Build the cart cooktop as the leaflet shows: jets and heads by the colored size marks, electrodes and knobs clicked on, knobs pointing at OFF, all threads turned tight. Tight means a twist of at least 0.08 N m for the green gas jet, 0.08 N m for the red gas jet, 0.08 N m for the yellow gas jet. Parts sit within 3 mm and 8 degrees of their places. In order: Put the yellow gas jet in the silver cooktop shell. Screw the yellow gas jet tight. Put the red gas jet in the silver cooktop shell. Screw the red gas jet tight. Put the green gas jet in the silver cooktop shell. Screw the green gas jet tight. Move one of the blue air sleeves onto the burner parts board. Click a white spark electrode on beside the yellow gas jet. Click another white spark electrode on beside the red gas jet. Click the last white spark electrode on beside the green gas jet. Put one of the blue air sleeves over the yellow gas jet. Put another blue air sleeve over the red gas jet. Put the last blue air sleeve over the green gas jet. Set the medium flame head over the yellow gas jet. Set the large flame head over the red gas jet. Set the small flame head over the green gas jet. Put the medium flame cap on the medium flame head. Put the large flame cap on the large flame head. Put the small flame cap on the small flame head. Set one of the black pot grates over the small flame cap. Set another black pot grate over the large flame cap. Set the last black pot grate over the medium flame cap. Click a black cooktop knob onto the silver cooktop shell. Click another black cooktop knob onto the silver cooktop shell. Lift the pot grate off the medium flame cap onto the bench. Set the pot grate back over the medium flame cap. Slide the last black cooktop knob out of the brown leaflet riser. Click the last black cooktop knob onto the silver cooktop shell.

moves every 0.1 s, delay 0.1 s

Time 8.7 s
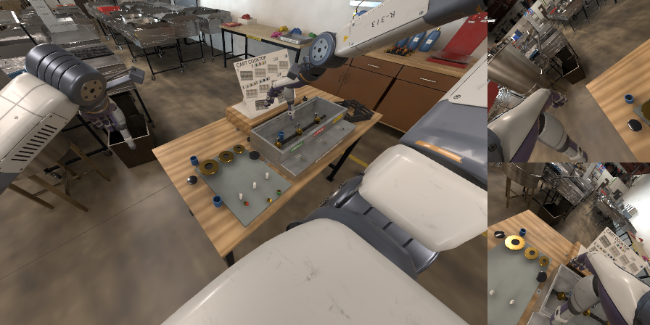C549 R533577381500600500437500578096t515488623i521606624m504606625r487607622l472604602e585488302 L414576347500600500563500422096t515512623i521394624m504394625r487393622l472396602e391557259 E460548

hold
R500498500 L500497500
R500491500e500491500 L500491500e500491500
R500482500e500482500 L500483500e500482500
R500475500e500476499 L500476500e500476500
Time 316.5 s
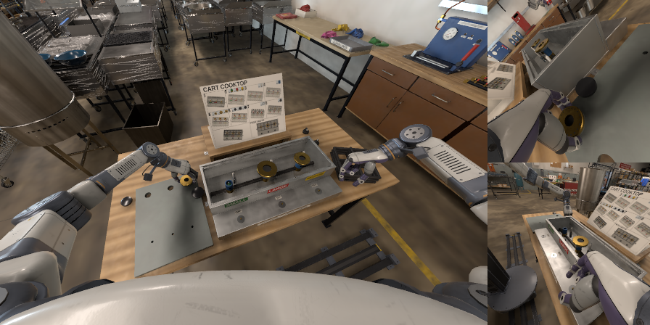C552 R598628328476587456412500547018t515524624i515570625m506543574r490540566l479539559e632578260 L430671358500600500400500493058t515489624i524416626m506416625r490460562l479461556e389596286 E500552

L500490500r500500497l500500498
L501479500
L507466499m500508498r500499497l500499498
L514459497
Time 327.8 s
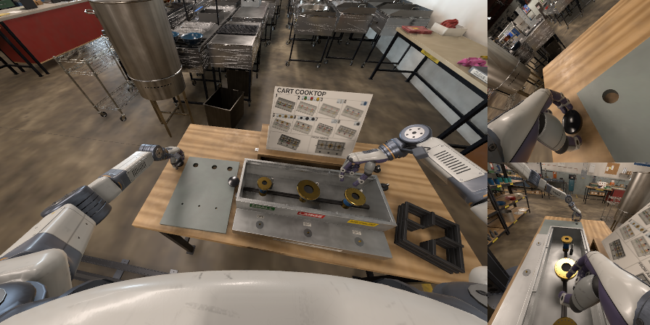C552 R598628328476587456412500547018t515524624i515570625m506543574r490540566l479539559e632578260 L412677391500600500482500402052t515488625i524421625m506421626r490460566l478461559e397599291 E500552

Lt500496500i500505500m500506500
Lt500496500i500505500m500506500
Lt500496500i500499500m500506500
Li500501499m500501499r500500499
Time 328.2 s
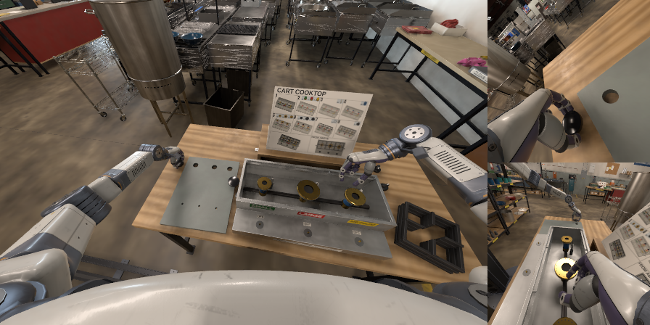C552 R598628328476587456412500547018t515524624i515570625m506543574r490540566l479539559e632578260 L412677391500600500482500402044t515485625i524426626m506426626r490460566l478461559e397599291 E500552

Lt500492499i499503500m500502499r500500498l501500498
Lt501488498i499506499m500505498r500500497
L500498500r500500497l501499497
L503491499500501500500t501488498i499508499m500508498r500500497
L509483497r500500497l501500498
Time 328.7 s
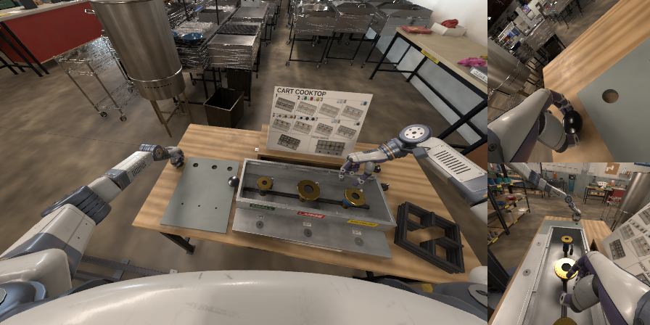C552 R598628328476587456412500547018t515524624i515570625m506543574r490540566l479539559e632578260 L412677390500600500482500402042t515483624i524426625m506426626r490460564l479461557e397599291 E500552

L523480493500501500500r500500497l500500498
L536480488500502500500r500500497l500500498e489496493
L546480485e492498494
L548479484500502500500i500506499m500506498r500499497l500499498
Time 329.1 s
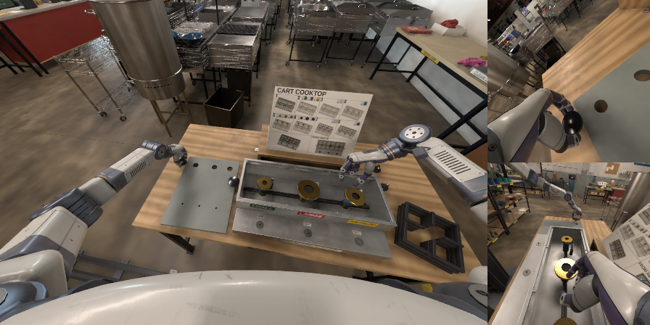C552 R598628328476587456412500547018t515524624i515570625m506543574r490540566l479539559e632578260 L419671388500600500480500402042t515484624i524427626m506427625r490460561l479460555e393597289 E500552

L551480483500503500500
L550480484
L551479484500502500500t500487498r500499498l500499498
L550479484499502500500
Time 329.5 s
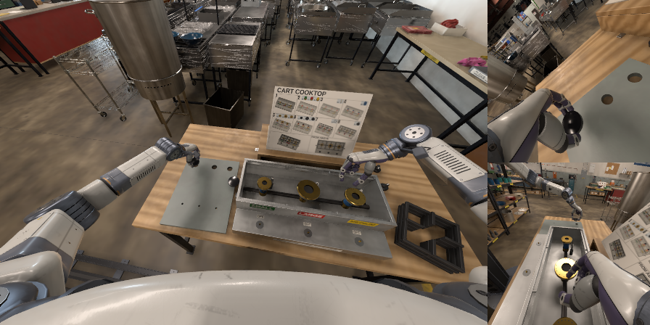C552 R598628328476587456412500547018t515524624i515570625m506543574r490540566l479539559e632578260 L441661380499600500477500403042t515484624i524427626m507427625r490459558l479459552e392598287 E500552

L550480484499503500500
L550480484t501487498r499498499e514502510
L550480483500502500500
L550479484500503500500
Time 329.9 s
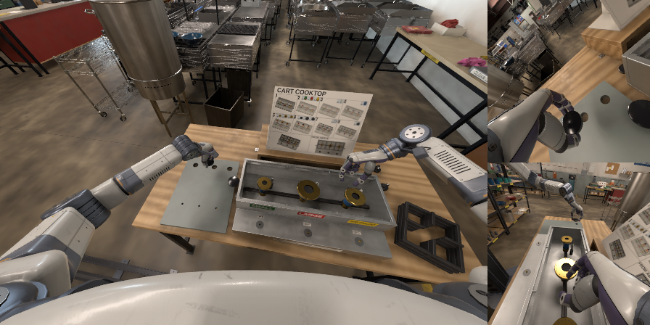C552 R598628328476587456412500547018t515524624i515570625m506543574r490540566l479539559e632578260 L462653373499600500474500403042t515483624i524427626m507427625r490458556l478458551e398600290 E500552

L550480484
L549480484500502500500
L547481484500502500500
L542482486500502500500e524500515
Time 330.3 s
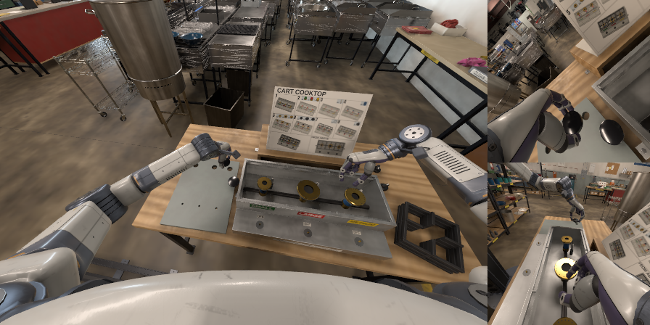C552 R598629328476587456412500547018t515524624i515570625m506543574r490540566l479539559e632579260 L482645366499600500471500404042t515483624i524427626m507427625r490457556l478458551e407603295 E500552

L534485489499502500500
L523490493
L512495496
hold
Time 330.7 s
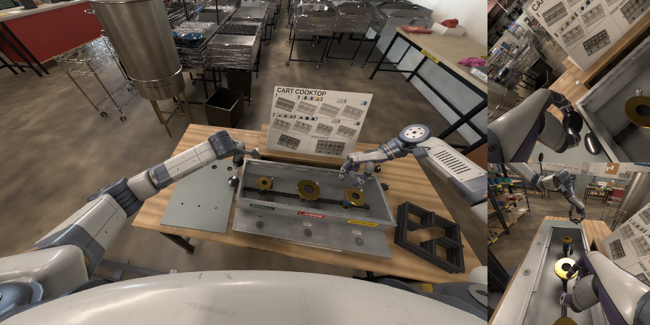C552 R598628328476587456412500547018t515524624i515570625m506543574r490540566l479539559e632578260 L496639361499600500469499405042t515483624i524427626m507427625r490457556l478458551e415602300 E500552

L500499500
hold
B500499499
B499493492
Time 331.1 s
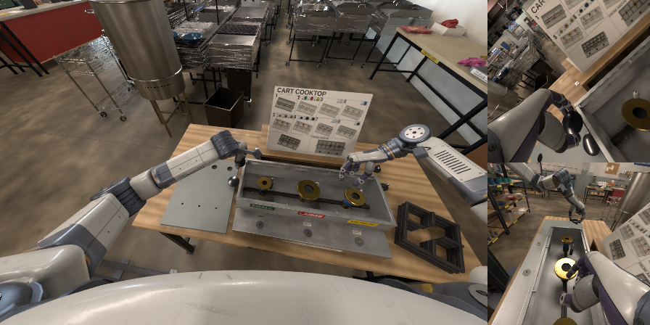C552 R598628328476587456412500547018t515524624i515570625m506543574r490540566l479539559e632578260 L497638361499600500469499405042t515483624i524427626m507427625r490457556l478458551e417602300 E500552

B497480480
B494465466
Lt502487499 B493452454
B494443444
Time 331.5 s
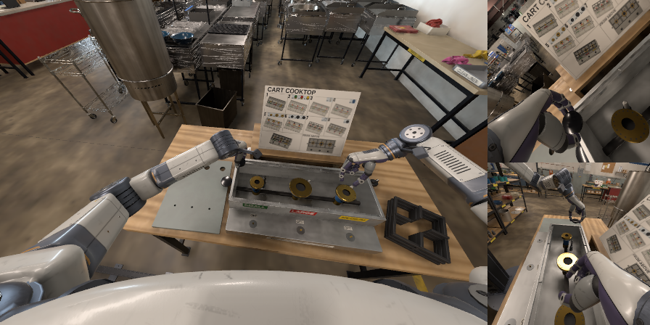C552 R599628328477587456412501547018t515524624i515570625m506543574r490540566l479539559e638578257 L498639361500600499469499405042t515483624i524427626m507427625r490457556l478458551e422602300 E500552

B495439441
B497439441
B501443444
B503452452
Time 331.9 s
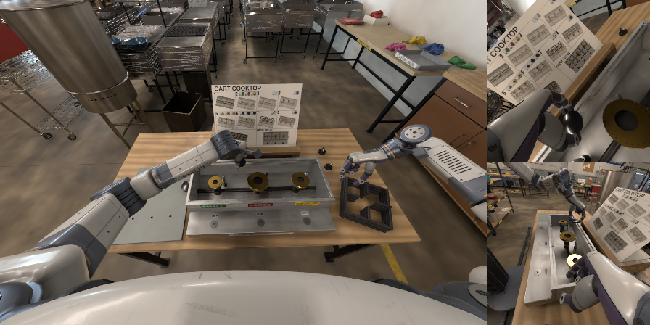C552 R598629328476587456412500548018t515524624i515570625m506543574r490540566l479539559e635578257 L497639361499600499469499405042t516484625i524427626m507427625r490457556l478458551e421602302 E500552

B503462462
B503476476
hold
hold
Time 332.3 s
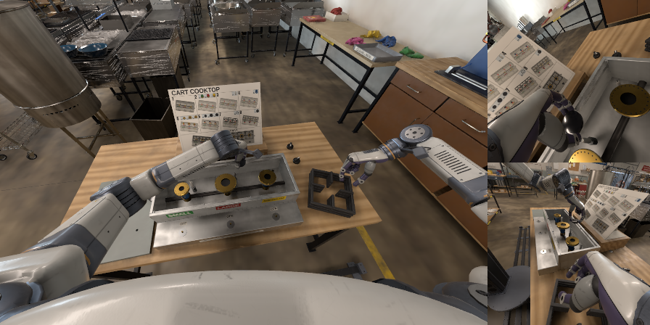C552 R597629328476587456412499548018t515524624i515570625m506543574r490540566l479539559e630578260 L496638361498600500469499405042t516484625i524427626m507427625r490457556l478458551e415602300 E500552

hold
hold
hold
hold
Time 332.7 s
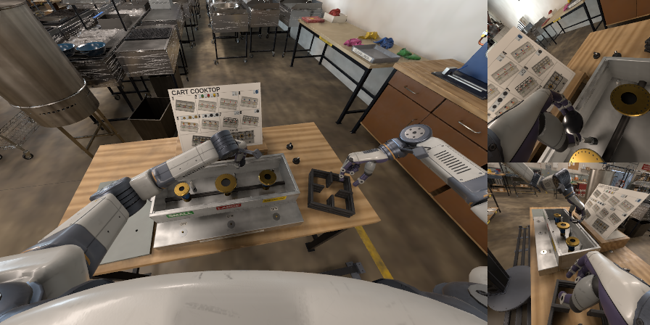C552 R598628328477587456412500547018t515524624i515570625m506543574r490540566l479539559e634578260 L498638361499600500469499405042t516484625i524427626m507427625r490457556l478458551e418602300 E500552

hold
hold
hold
hold
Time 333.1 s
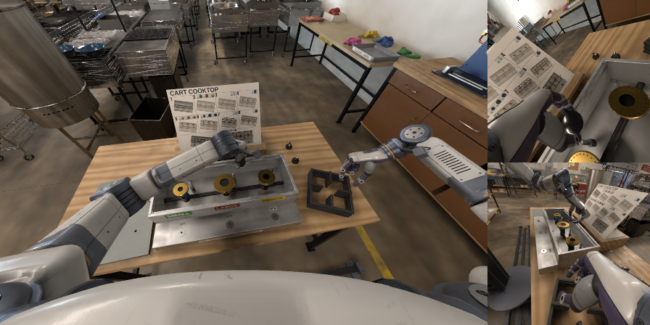C552 R598628328476587456412500547018t515524624i515570625m506543574r490540566l479539559e632578260 L497638361499600500469499405042t516484625i524427626m507427625r490457556l478458551e416602300 E500552

L502500500
L506500498
L510502496
L519504493500501500500
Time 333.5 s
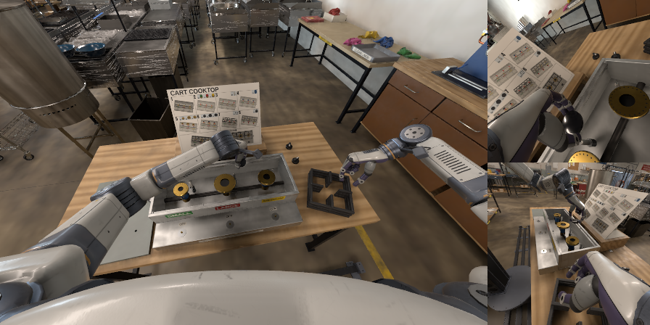C552 R598628328476587456412500547018t515524624i515570625m506543574r490540566l479539559e632578260 L498639361499600500469499405042t516484625i524427626m507427625r490457556l478458551e417603300 E500552

L529506491500502500500
L541507487
L548509485500502500500
L548509485500503500500t500487497m499505499
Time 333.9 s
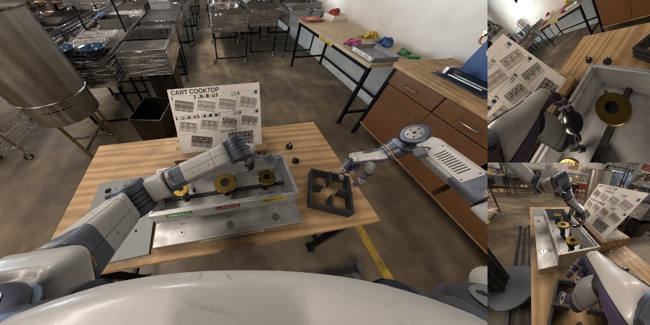C552 R598628328477587456412500547018t515524624i515570625m506543574r490540566l479539559e633578260 L507640358499600500467499406042t516484625i524427626m507427625r490457556l478458551e426605301 E500552

L542510486e532504502
L528513490501501499500e521503500
L514515495501501499500e510504497
L504511499
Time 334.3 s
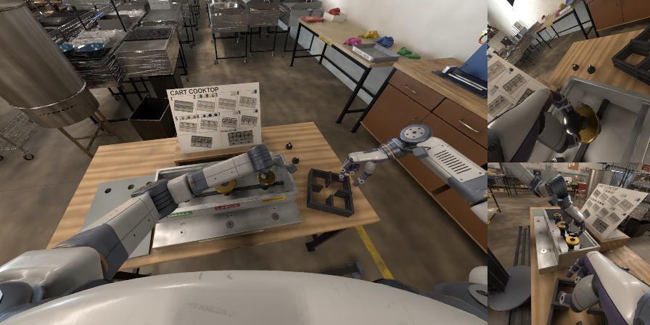C552 R598628328476587456412500547018t515524624i515570625m506543574r490540566l479539559e632578260 L526646351499600500465499407042t515483624i524427626m506427626r490457556l478458551e438607302 E500552

hold
hold
hold
hold
L499500499501500498500
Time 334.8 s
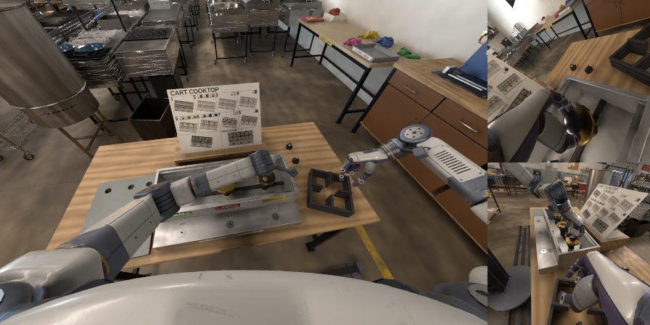C552 R598628328476587456412500547018t515524624i515570625m506543574r490540566l479539559e632578260 L527649351499600500464500407042t515483624i524427626m506427626r490457556l478458551e439608301 E500552

L499502499501500497500
L499503500
L500504501
L501505500t501488499i499507499
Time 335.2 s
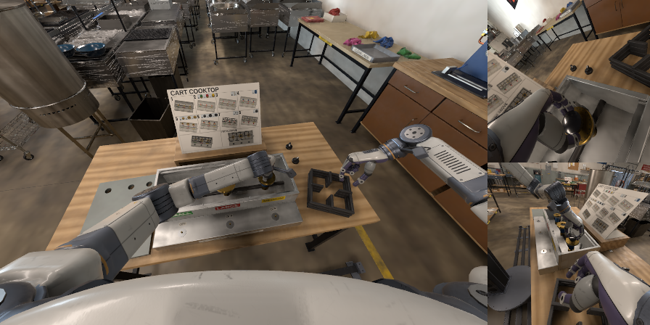C552 R598628328476587456412500547018t515524624i515570625m506543574r490540566l479539559e632578260 L527650351502600501464502407042t515483624i524427626m506427626r490457556l478458551e438609300 E500552

L501505499
L500505499
L499506500
hold
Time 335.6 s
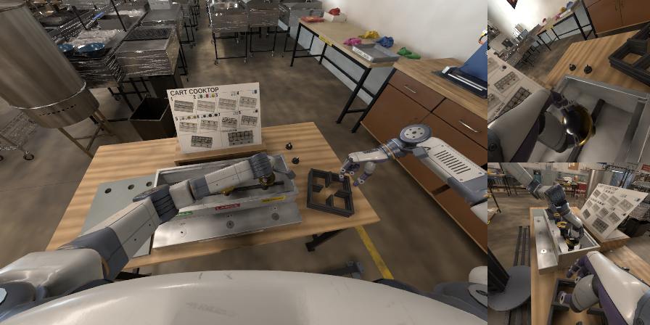C552 R598628328476587456412500547018t515524624i515570625m506543574r490540566l479539559e632578260 L527651351502600501464502407042t515483625i524427626m506427626r490457556l478458551e438610299 E500552

L500499500
hold
hold
hold
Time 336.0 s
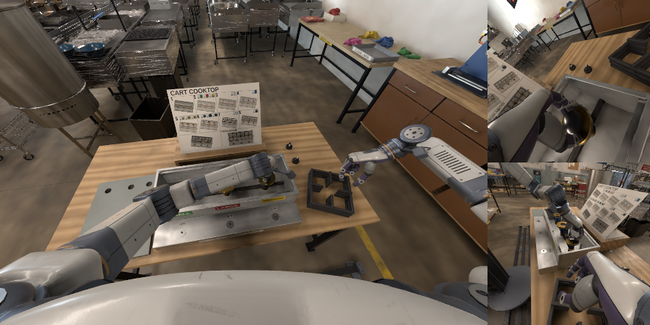C552 R598628328476587456412500547018t515524624i515570625m506543574r490540566l479539559e632578260 L527651351502600501464501407042t515483625i524427626m506427626r490457556l478458551e439610299 E500552

hold
hold
L499500500t501493499i499504499m500503499
Lt500499500i500501500m500501500
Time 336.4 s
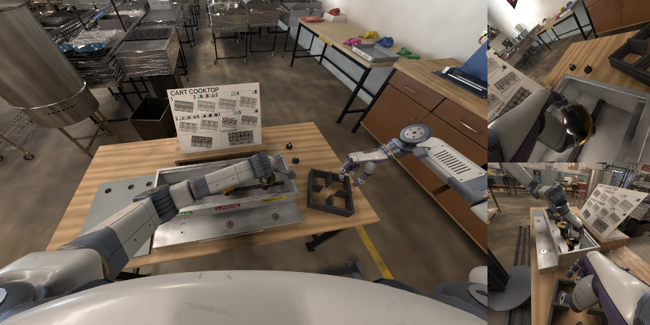C552 R598628328476587456412500547018t515524624i515570625m506543574r490540566l479539559e632578260 L527651351502600501464502407042t515483625i524427626m506427626r490457556l478458551e439610299 E500552

L500499500t500502500i500498500m500498500
L500499500t500504500i500496500m500496500
Lt500508500i500489500m500489500r500501502l500501501
Lt500509500i500489500m500489500r500502504l500501504
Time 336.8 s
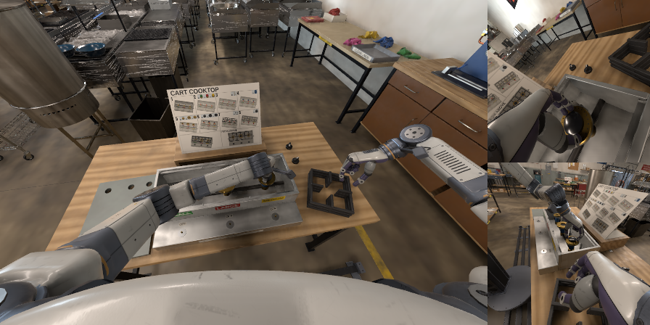C552 R598628328476587456412500547018t515524624i515570625m506543574r490540566l479539559e632578260 L527651351502600501464502407046t515486625i524425626m506425626r490457556l478458551e438610299 E500552

Lt500505500r500501503l500501503
Lt500501500i500498500m500497500r500501506l501501505
hold
Lr500500504l500500503
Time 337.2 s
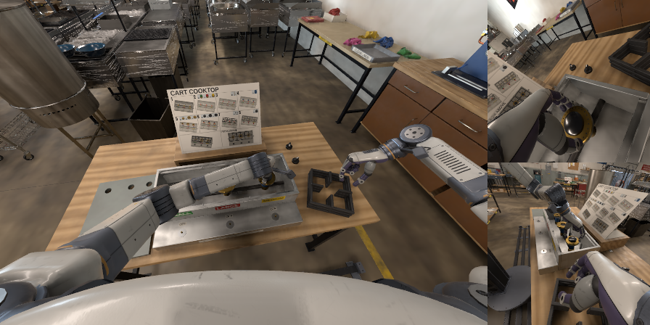C552 R598628328476587456412500547018t515524624i515570625m506543574r490540566l479539559e632578260 L527651351502600501464502407063t515493625i524414626m506414626r490459561l478460555e438610299 E500552

Lr500500502l500500502
Lr500500502l500500502
L500499500t500507500i500493500m500493500
L498491500500501500500
L494482502500502500500r500501501l501501501
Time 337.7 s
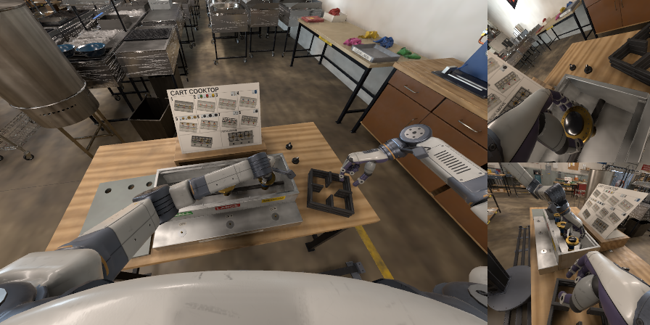C552 R598628328476587456412500547018t515524624i515570625m506543574r490540566l479539559e632578260 L527651351502600501464502407069t515495625i524411626m506411626r490459565l478460559e438610299 E500552

L481481508500503500500
L466484513499504501500
L455487517499505501500
L452487518500506500500e459485501
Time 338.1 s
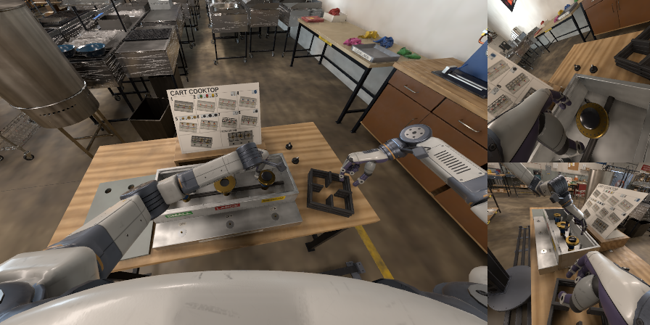C552 R598628328476587456412500547018t515524624i515570625m506543574r490540566l479539559e632578260 L517644355501600500459501409077t515499625i524408626m506407626r490460566l479461560e431607301 E500552

L455488517500505500500e461485500
L462489514500504500500
L472493510500503500500
L481495508
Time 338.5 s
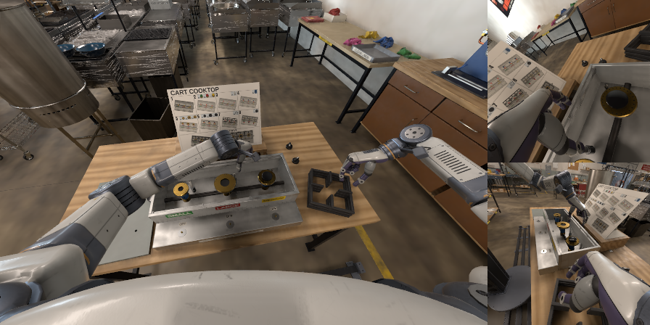C552 R598628328476587456412500548018t515524624i515570625m506543574r490540566l479539559e632578260 L500639361501600501453501412077t515499625i524408626m506407626r490460566l479461560e416601301 E500552

L491498504499501500500
hold
L500500500
hold
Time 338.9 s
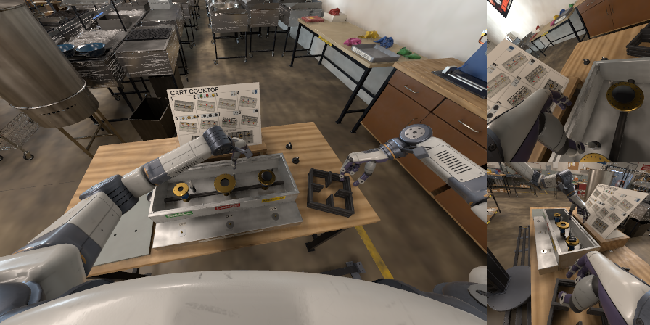C552 R598628328476587456412500547018t515524624i515570625m506543574r490540566l479539559e632578260 L496638363501600500452501412077t515499625i524408626m506407626r490460566l479461560e412600300 E500552

B500500501
B500500508
B500500520
B500500536
B500500550
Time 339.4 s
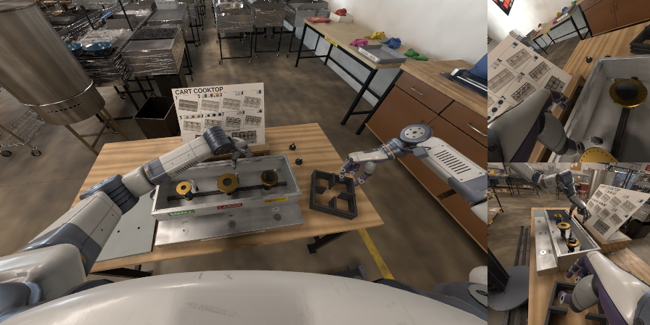C552 R598628328476587456412500547018t515524624i515570625m506543574r490540566l479539559e632578259 L496638363501600500452501412077t515499625i524408626m506407626r490460566l479461560e413600302 E500552

B500500561
B500500568
B500500573
B500500575
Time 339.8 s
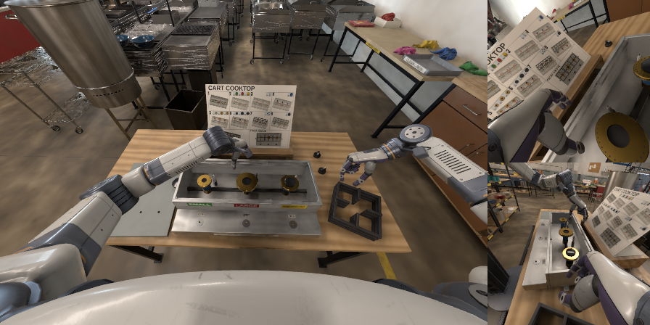C552 R598628328476587456412500547018t515524624i515570625m506543574r490540566l479539559e632578260 L496638363501600500452501412077t515499625i524408626m506407626r490460566l479461560e412600300 E500552

B500500574
B500500569
B500500560
B500500549
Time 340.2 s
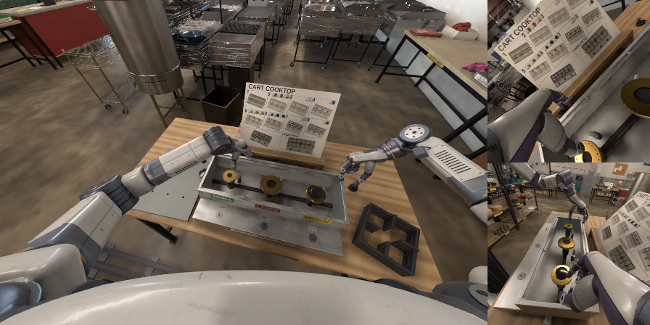C552 R598628328477587456412500547018t515524624i515570625m506543574r490540566l479539559e633578257 L497638363502600500452501412077t515499625i524408626m506407626r490460566l479461560e414600302 E500552

B500500536
B500500521
hold
hold
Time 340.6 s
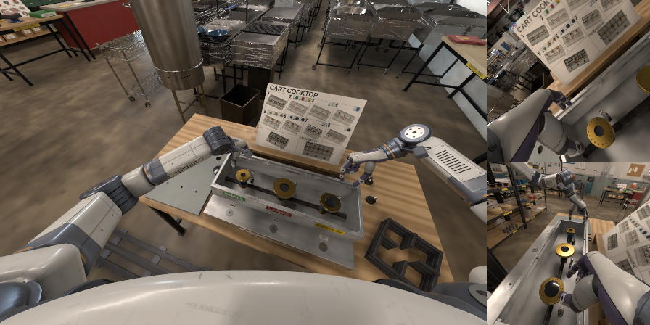C552 R598628328477587456412500547018t515524624i515570625m506543574r490540566l479539559e633578260 L497638363502600500452501412077t515499625i524408626m506407626r490460566l479461560e413600300 E500552

hold
hold
hold
L496501502
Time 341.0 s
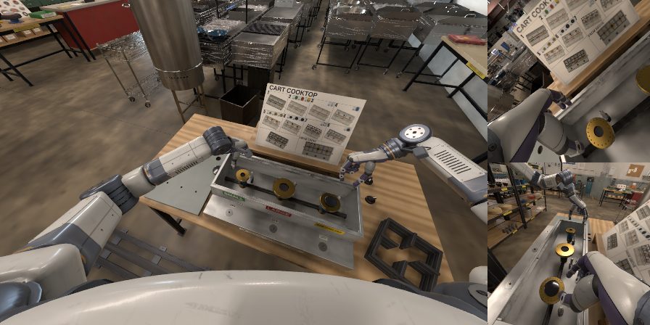C552 R598628328476587456412500547018t515524624i515570625m506543574r490540566l479539559e632578260 L496638363501600500452501412077t515499625i524408626m506407626r490460566l479461560e412600301 E500552

L492501503500501500500
L483503506500502500500
L476504509500503500500
L466506513500504500500
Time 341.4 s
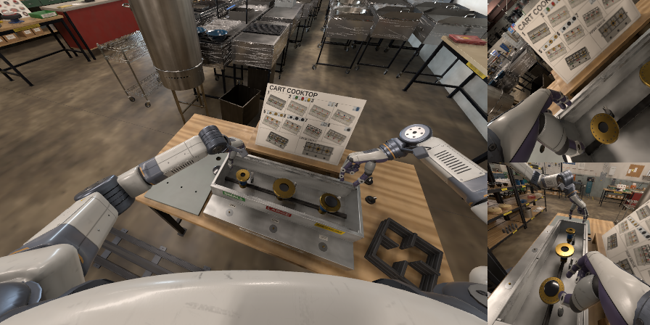C552 R598628328476587456412500547018t515524624i515570625m506543574r490540566l479539559e632578260 L492639365501600500451501413077t515499625i524408626m506407626r490460566l479461560e410599300 E500552

L460507515500505501500
L455508517500506501500
L457511517500506500500
L464523514500504500500
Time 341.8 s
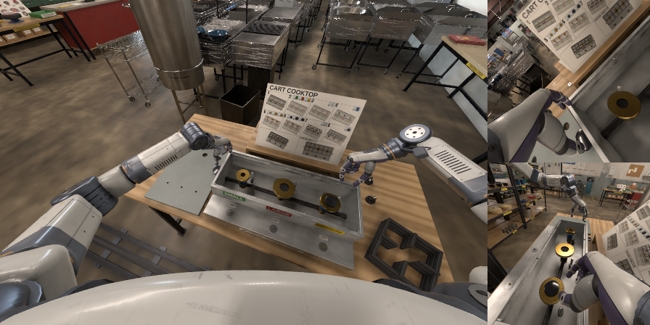C552 R598628328476587456412500548018t515524624i515570625m506543574r490540566l479539559e632578260 L475642372500600500444500417077t515499625i524408626m506407626r490460566l479461560e401596297 E500552

L476535509500503500500
L487541504
L496539501
L500533500
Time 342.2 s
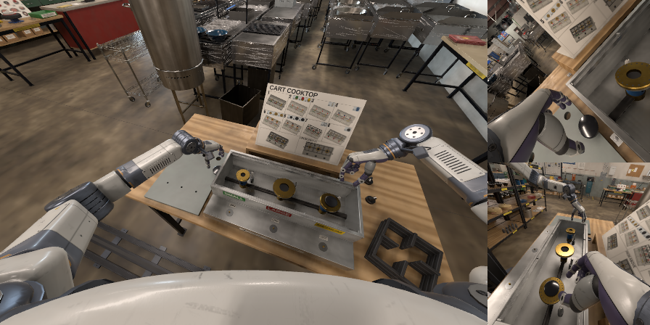C552 R598628328476587456412500547018t515524624i515570625m506543574r490540566l479539559e632578260 L466656375500600499441500419077t515499625i524408626m506407626r490460566l479461560e399598294 E500552

L501524500e506506499
L500512500
L500504500
hold
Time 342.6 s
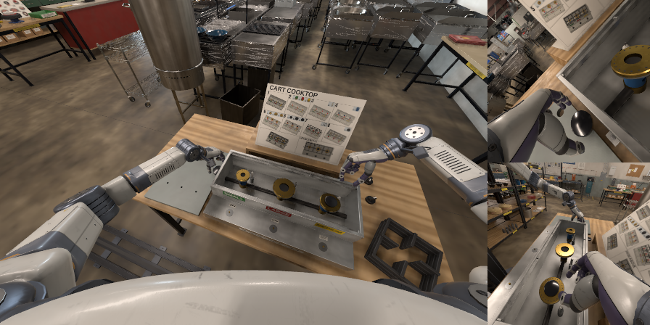C552 R598628328476587456412500547018t515524624i515570625m506543574r490540566l479539559e632578260 L466664375500600500441500419077t515499625i524408626m506407626r490460566l479461560e401601293 E500552

hold
L503509498
L504518497t500497500i500503500m500504500
L504522497
L502519499t500497500m500504500
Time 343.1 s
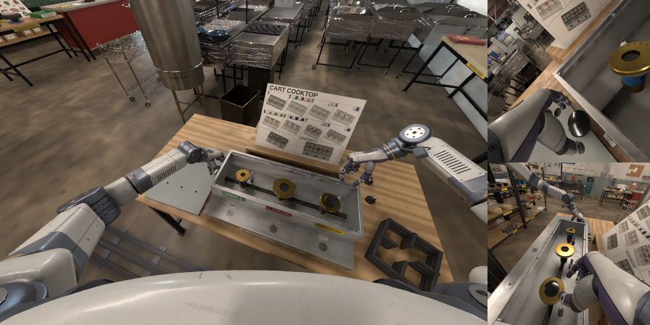C552 R598628328476587456412500547018t515524624i515570625m506543574r490540566l479539559e632578260 L467668374500600500441500419076t515499625i524408626m506408626r490460566l479461560e403602292 E500552

L500511500t500497500i500503500m500505500
L500504500t500497500m500505500
Lt500497500i500503500m500505500
Lt500497500i500503500m501505500
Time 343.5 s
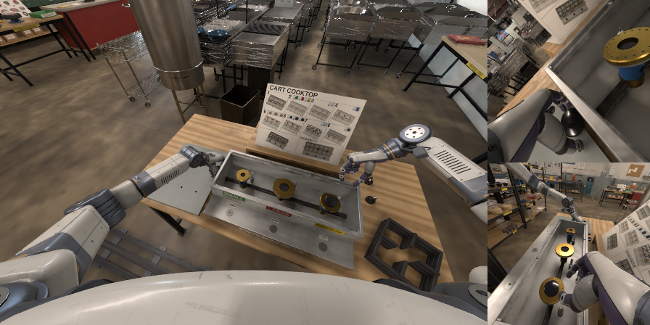C552 R598628328476587456412500547018t515524624i515570625m506543574r490540566l479539559e632578260 L468673374500600500441500419067t515495625i524412626m506414626r490460566l479461560e404604292 E500552

Lt500497500m501505500
Lt500497500i500503500m500506500
Lt500497500i500503500m500506500
Lt500497500i500503500m500500499
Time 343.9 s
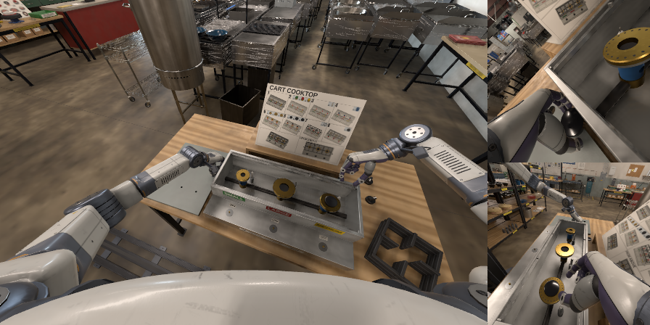C552 R598628328476587456412500547018t515524624i515570625m506543574r490540566l479539559e632578260 L468673374500600500441500419059t515492625i524415626m507419626r490460566l479461560e404604292 E500552

Lt500496499i500504499
Lt500501499i500504499
Lt500502500i500505500
L500500500t500497500i500501500m500501500
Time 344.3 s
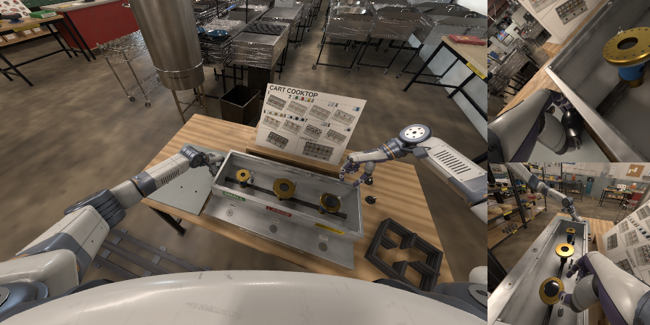C552 R598628328476587456412500547018t515524624i515570625m506543574r490540566l479539559e632578260 L468673374500600500441500419055t515490624i524419625m506419625r490460566l479461560e404604292 E500552

Lt500492500i499502500m500503500r500500499l500500499
Lt500487499i499504499m500505499r500500497l501500497
Lt501487499i499506499m500505499
Lt501487499i500507499m500506499r500500497
